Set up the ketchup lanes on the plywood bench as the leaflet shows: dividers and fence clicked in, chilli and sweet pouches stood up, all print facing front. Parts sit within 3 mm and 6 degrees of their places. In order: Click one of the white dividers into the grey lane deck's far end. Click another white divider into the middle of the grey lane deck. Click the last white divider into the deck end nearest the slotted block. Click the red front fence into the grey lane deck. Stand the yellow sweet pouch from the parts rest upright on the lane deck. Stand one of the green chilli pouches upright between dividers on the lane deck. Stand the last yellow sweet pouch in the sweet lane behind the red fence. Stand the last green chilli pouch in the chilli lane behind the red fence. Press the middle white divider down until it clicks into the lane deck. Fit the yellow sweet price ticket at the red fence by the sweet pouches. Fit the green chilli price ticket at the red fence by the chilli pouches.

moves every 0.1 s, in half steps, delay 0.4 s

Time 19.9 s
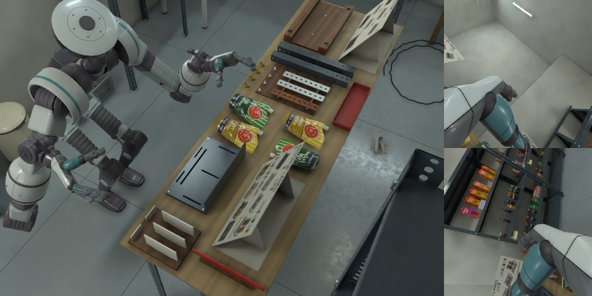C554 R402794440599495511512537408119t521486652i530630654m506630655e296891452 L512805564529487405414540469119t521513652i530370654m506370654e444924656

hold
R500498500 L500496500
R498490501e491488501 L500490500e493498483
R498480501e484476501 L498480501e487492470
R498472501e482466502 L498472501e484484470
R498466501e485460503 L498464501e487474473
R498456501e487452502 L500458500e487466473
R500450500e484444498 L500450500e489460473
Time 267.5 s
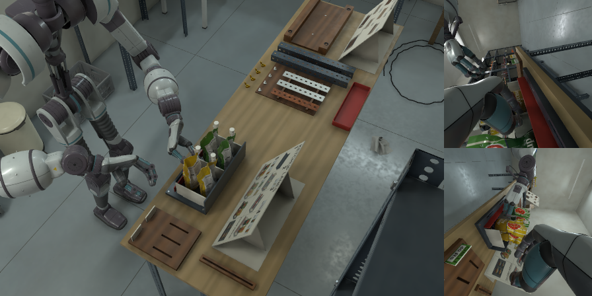C554 R431826448567552446563499577034t521531653i530585654m505585654e271791425 L472861500579539452549507587000t519450652i529433655m506430654e404858652

hold
hold
hold
L503506501
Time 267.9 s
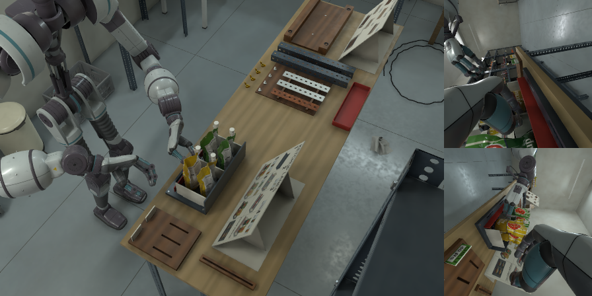C554 R431826448567552447563499577034t521531653i530585654m505585654e271791425 L472861500578540453549507587000t519450652i529433655m506430654e405858651

L504508500502498503500
L504510500
L505514497503500505500
L510516497503500505500
L511518496
L513520495506500506500
L515522494506500506500
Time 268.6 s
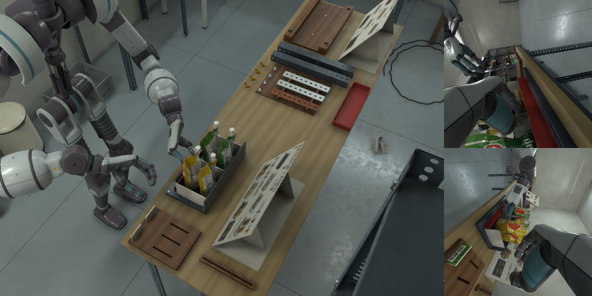C554 R431826448567552447563499577034t521531653i530585654m505585654e271791425 L472861500578541453548508587000t519450652i529433655m506430654e404859651

L517522493506498506500
L518524495
hold
hold
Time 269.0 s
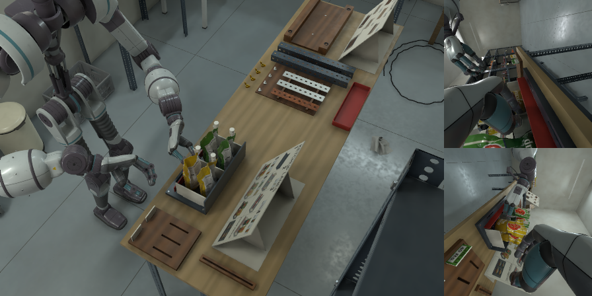C554 R431826448567552446563499577034t521531653i530585654m505585654e271791425 L472862500577543453549508587000t518450652i529433655m505430654e406858651

hold
hold
L513520495503500501500
L510518497502500499500
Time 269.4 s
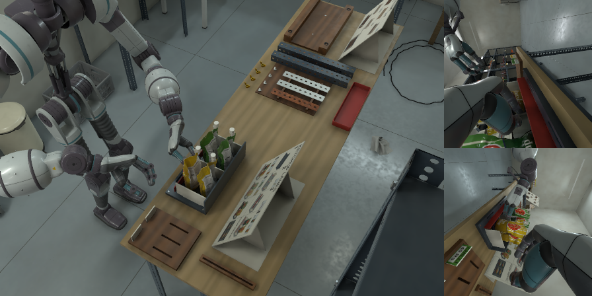C554 R430826448567552447563499577034t521531653i530585654m505585654e271791425 L472862500577544454548508587000t517450652i529433655m505430654e406858650

L506514499501500497500
L504510500501500497500
L503506501501500497500
L503504501
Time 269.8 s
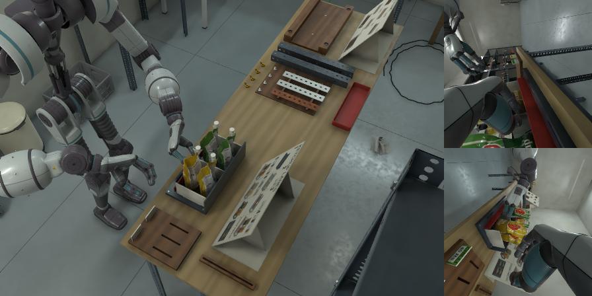C554 R431826448567552447563499577034t521531653i530585654m505585654e271791425 L472862500577544453548508587000t517450652i529433655m505430654e406858650

L503502501500498500500
hold
hold
hold
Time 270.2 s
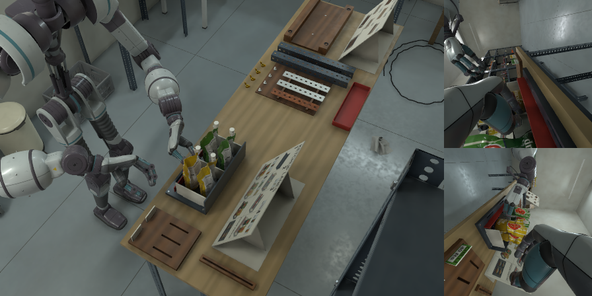C554 R431826448567552447563499577034t521531653i530585654m505585654e271791425 L472862500578541453549508587000t518450652i529433655m505430654e405858651

hold
hold
L500502500
hold
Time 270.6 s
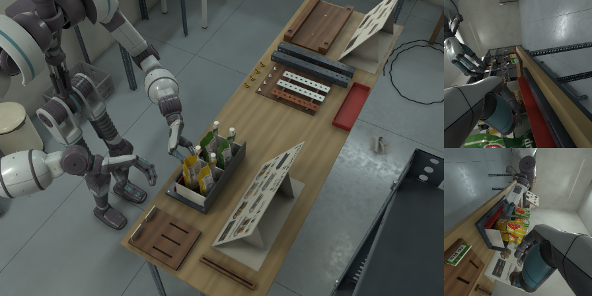C554 R431826448567552447563499577034t521531653i530585654m505585654e271791425 L472862500578541453548508587000t518450652i529433655m505430655e405859651

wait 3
L498500501501500497500
hold
hold
L498500501500500500500
hold
hold
Lt507462481
hold
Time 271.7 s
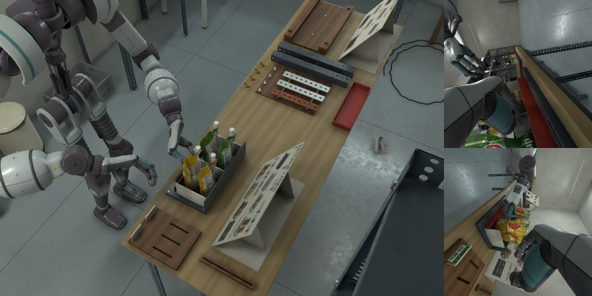C554 R431826448567552447563499577034t521531653i530585654m505585654e271791425 L472862500579540453548507587000t519450652i529433655m506430655e404858651

hold
L500502500t503480492i500514494m501508496
L502504499501500502500t501500500i500501500m500501500
Lt500501500i500499500m500499500
hold
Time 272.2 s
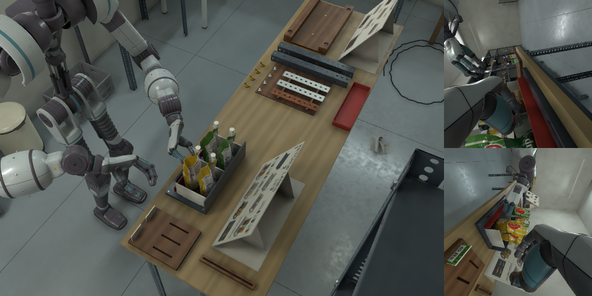C554 R431826448567552447563499577034t521531653i530585654m505585654e271791425 L472861500578540453549508587000t518450652i529433655m506430655e405858651

Lt500500499i500499500m500499500
L500502500m500499500
L494498506t501504500i500495500m500495500
L487494510t502509501i500490499m500492499e482504505
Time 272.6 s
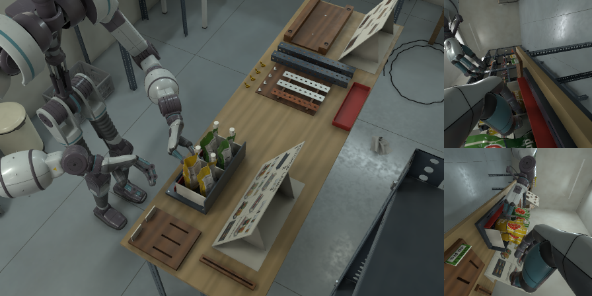C554 R431826448567552447563499577034t521531653i530585654m505585654e271791425 L472862500578541453549508587003t518453652i529431655m506429655e405858651

L481490511t503508501i500492499m500494499
L478488510t502505501i500496500m500498500
L474486515m500501500
L472486519
L470486520m500501500
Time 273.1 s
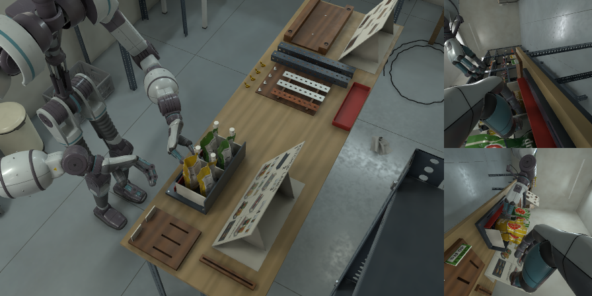C554 R431826448567552447563499577034t521531653i530585654m505585654e271791425 L471861501578541453549507587011t519457652i529427655m506424655e404859652

L473484518
L481490511
L490496506
L497500502
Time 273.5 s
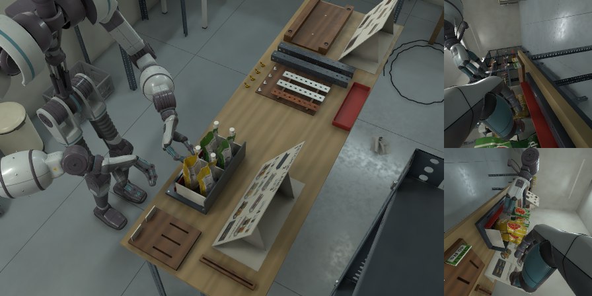C554 R431826448567552447563499577034t521531653i530585654m505585654e271791425 L466859504578541453549507587019t521462653i529422655m506422654e399859655

hold
hold
hold
hold
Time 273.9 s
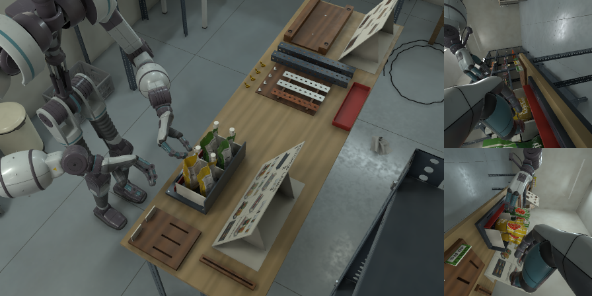C554 R431826448567552447563499577034t521531653i530585654m505585654e271791425 L461856507578541453549507587019t521462653i529423655m506423654e396859657

hold
L515506489497500495500
L530514480494500490500
L535516477495500491500
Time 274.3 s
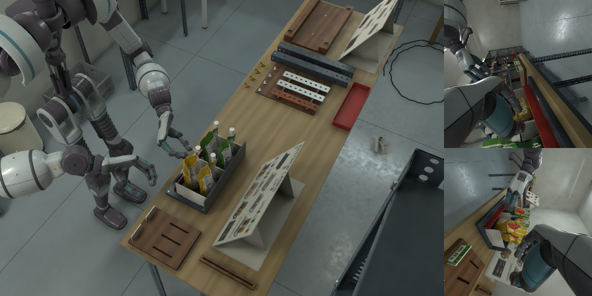C554 R431826448567552447563499577034t521531653i530585654m505585654e271791425 L461856507578541453549507587019t521462653i529423655m506423654e396859657

L532514479497502495500
L525510483
L521510488
L516508491e505502488
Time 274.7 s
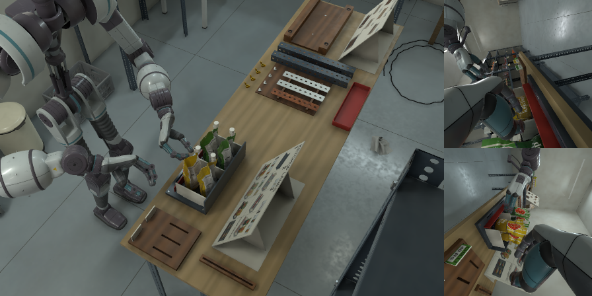C554 R431826448567552447563499577034t521531653i530585654m505585654e271791425 L463857505579538452549507587019t521462653i529423655m506423654e397859656

L514506492e503502489
L508504493e505500493
L505502497e506498499
Le502500499
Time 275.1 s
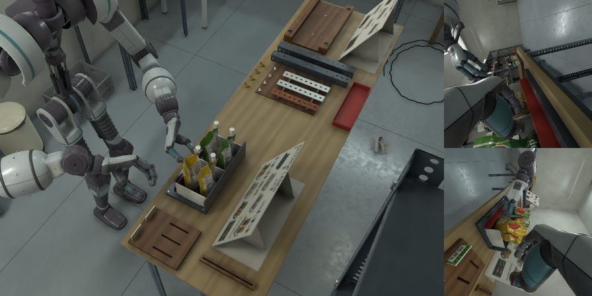C554 R431826448566552446563499577034t521531653i530585654m505585654e271791425 L470860501580535451550507586019t521462653i529423655m506423654e403858654

hold
L500500500
hold
hold
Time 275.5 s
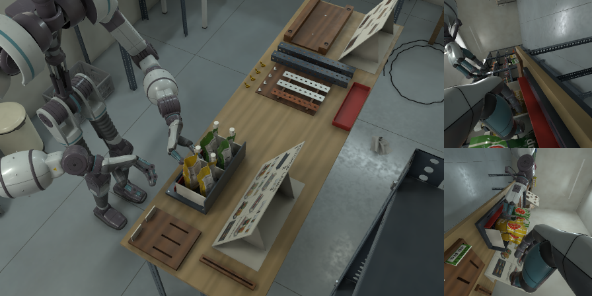C554 R431826448567552447563499577034t521531653i530585654m505585654e271791425 L472861500580535451550507586019t521462653i529423655m506423654e403858652

hold
Lt501496500i501505500m500503500
Lt501495500i501506500m500505500
Lt501495500i500506500m500505500
Lt500495500i500507500m500505500
Lt500496500i500506500m500505500
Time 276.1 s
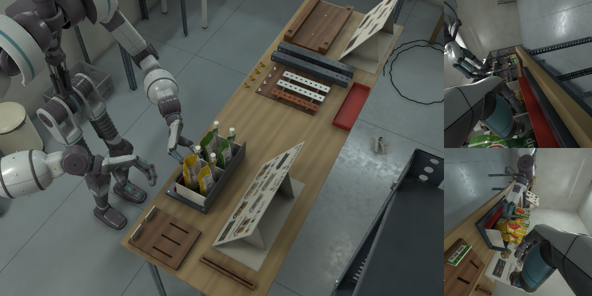C554 R431826448567552447563499577034t521531653i530585654m505585654e271791425 L472861500580535451550507586019t521462653i529423655m506423654e403859652

Lt500496500i500506499m500505500
Lt500501500i500503499m500505500
Lt500493498i500506498m500502499
Lt502480493i499513495m501505497
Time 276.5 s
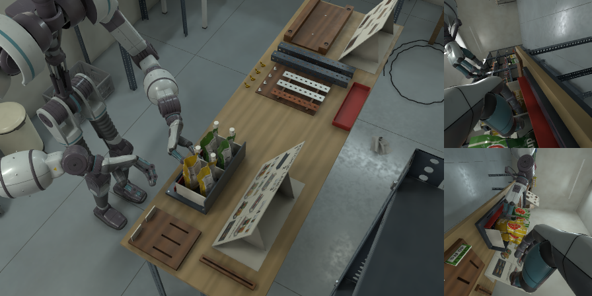C554 R431826448567552447563499577034t521531653i530585654m505585654e271791425 L472861500580535451550507586007t522456653i530429655m506428654e403859652

Lt504467486i499520491m501508495
Lt504465484i499522489m501510494
Li497523490m500511495
Li496522490
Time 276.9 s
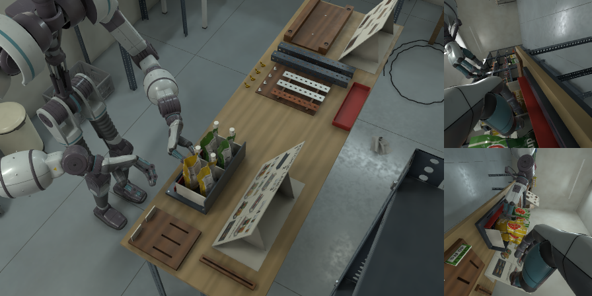C554 R431826448567552447563499577034t521531653i530585654m505585654e271791425 L472861500580535451550507586003t521456654i530434655m506432655e403859652

Lt505467485
hold
hold
hold
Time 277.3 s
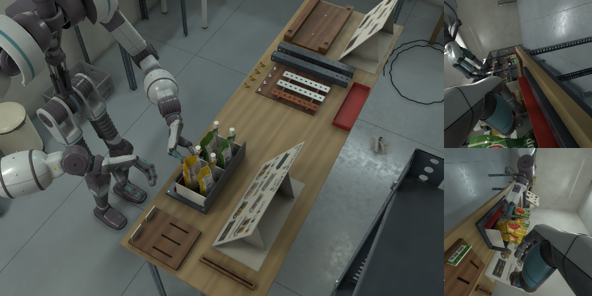C554 R431826448567552447563499577034t521531653i530585654m505585654e271791425 L472861500580535451550507586000t521453653i530435655m505432654e403859652

hold
hold
hold
L500498500
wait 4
L500498500
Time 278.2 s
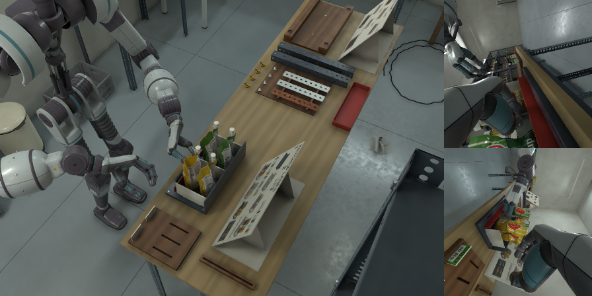C554 R431826448567552447563499577034t521531653i530585654m505585654e271791425 L472861500580535451550507586000t521453653i530435655m505433654e404858652

L500496500
hold
L500496500
L500494500
L500492500
L500494500
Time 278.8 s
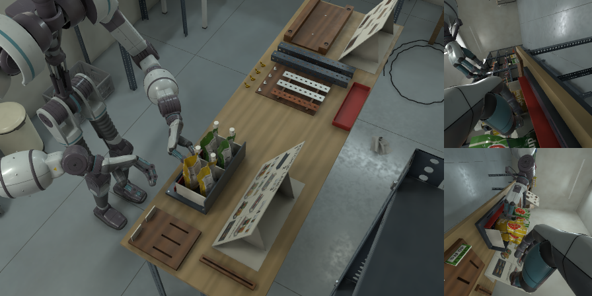C554 R431826448567552447563499577034t521531653i530585654m505585654e271791425 L472860500580535451550507586000t521453653i530435655m505433654e404858652

L500496500
hold
hold
hold
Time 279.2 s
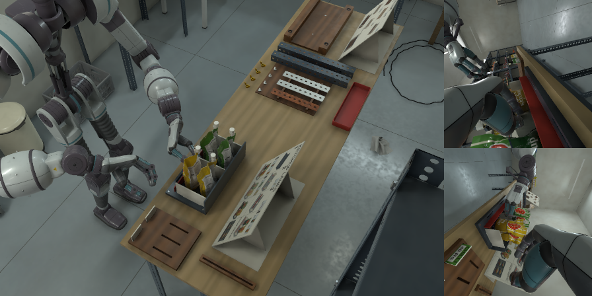C554 R431826448567552447563499577034t521531653i530585654m505585654e271791425 L472859500580535451550507586000t521453653i530435655m505433654e404858652

hold
L498500501502502499500
L498500501502504499500
L500498500502504499500
hold
L500500500500502500500
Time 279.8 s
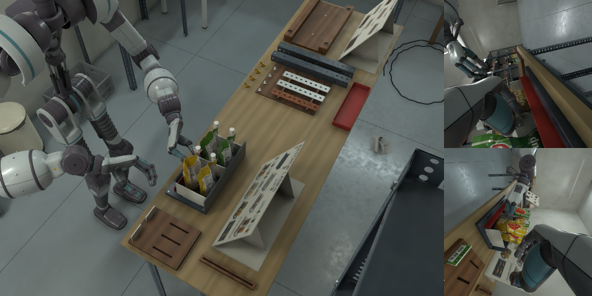C554 R431826448567552447563499577034t521531653i530585654m505585654e271791425 L472859500580535451550507586000t521453653i530435655m505433654e404858652

L500500500
hold
hold
hold
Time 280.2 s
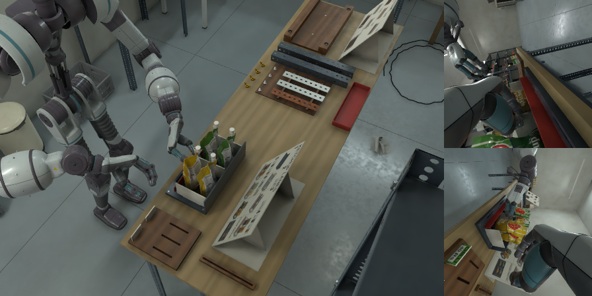C554 R431826448567552447563499577034t521531653i530585654m505585654e271791425 L472859500579535450552506585000t521453653i530435655m505433654e406857653

L498502501498500497500
L498502501494502494500
L498506504494502494500
L499504503
L498506501499502498500
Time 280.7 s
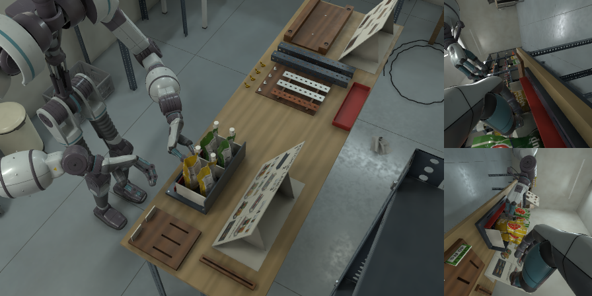C554 R431826448567552447563499577034t521531653i530585654m505585654e271791425 L472859500579535449552506585000t521453653i530435655m505433654e407857653

L499504498
L500506500
L498502501
L498500501501500502500
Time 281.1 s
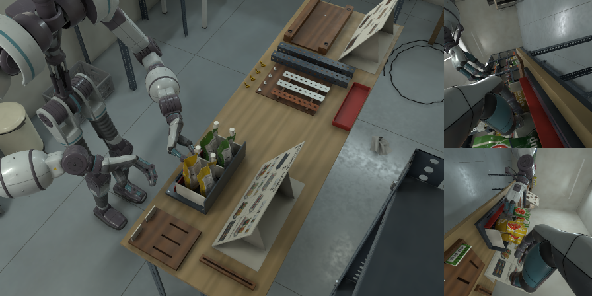C554 R431826448567552447563499577034t521531653i530585654m505585654e271791425 L472859500579531448553507584000t521453653i530435655m505433654e407856655

L500498500503500505500
L503500498503500505500
L503500498503500505500
L502504499
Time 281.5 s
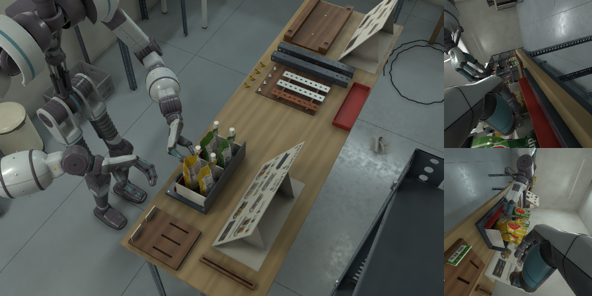C554 R431826448567552447563499577034t521531653i530585654m505585654e271791425 L471860500579531447554507584000t521453653i530435655m505433654e407856656

L502502499
L500504500
hold
hold
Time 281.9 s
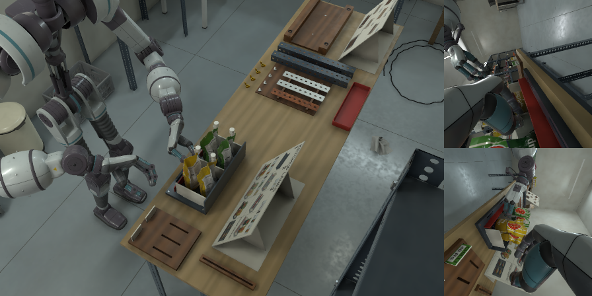C554 R431826448567552447563499577034t521531653i530585654m505585654e271791425 L472860500578535448553507584000t521453653i530435655m505433654e409856655

hold
L501502502501500502500
L501504502i499523489m502511494
L502504499
L502508499501500502500
L503510498502500503500
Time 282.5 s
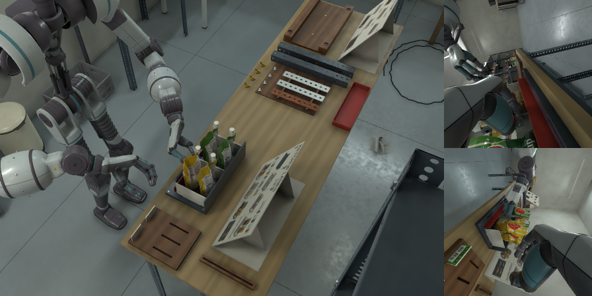C554 R431826448567552447563499577034t521531653i530585654m505585654e271791425 L472861500578535448553507584000t521453653i530435655m505433654e409856655

L505514497503500505500
L507516496504500507500
L511518496
L513520495506500506500
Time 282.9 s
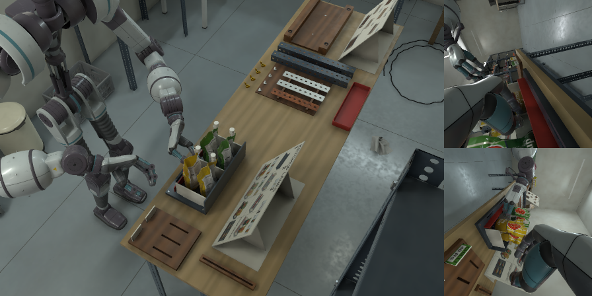C554 R431826448567552447563499577034t521531653i530585654m505585654e271791425 L472861500577536448553507584000t521453653i530435655m506433654e409855655

L515520494506498506500
L517522493506498506500
L517522493503500505500
L518522495
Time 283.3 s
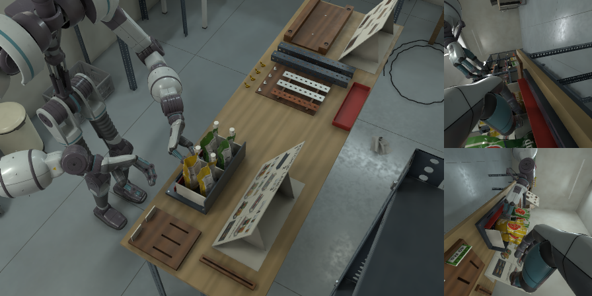C554 R431826448567552447563499577034t521531653i530585654m505585654e271791425 L472861500576539448553508584000t520453653i529435655m506432654e411855655

hold
L518522495
hold
L514520497503500501500
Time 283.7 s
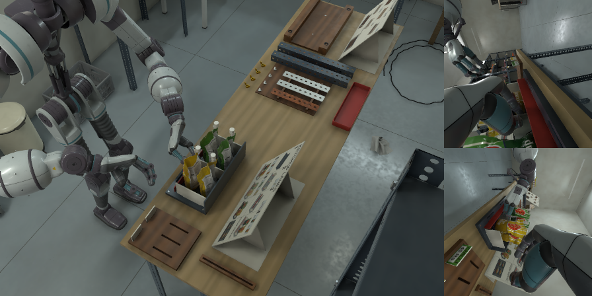C554 R430826448567552447563499577034t521531653i530585654m505585654e271791425 L472862499576541449553508585000t519452652i529435655m506432654e411855654

L509518499501500497500
L506514499500500496500
L503510501500498496500
L503506501
L503504501
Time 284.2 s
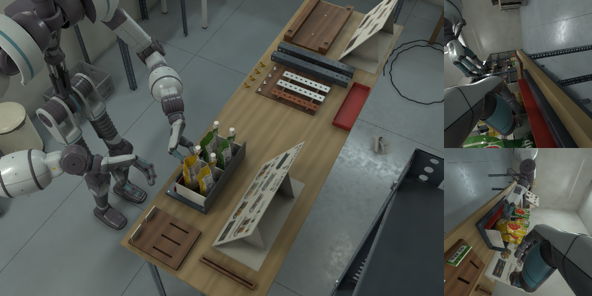C554 R431826448567552447563499577034t521531653i530585654m505585654e271791425 L472862500575541449553508584000t519452652i529435655m506432654e412855654

L503502501500500500500
hold
hold
hold
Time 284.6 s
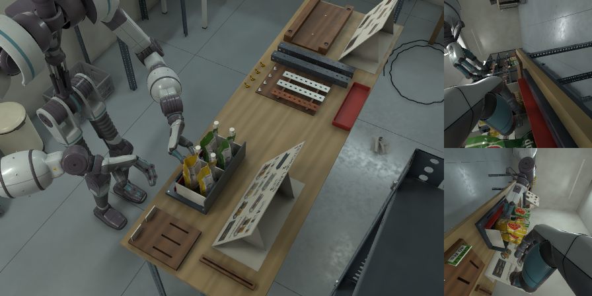C554 R431826448567552447563499577034t521531653i530585654m505585654e271791425 L472862500577538449553508585000t519452652i529435655m506432654e410856654

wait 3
L502506499503500501500t506463482i499526487m500513494
L503510498504500502500t506462481i499527486m500513493
L507514496503500505500
L509516495504500507500
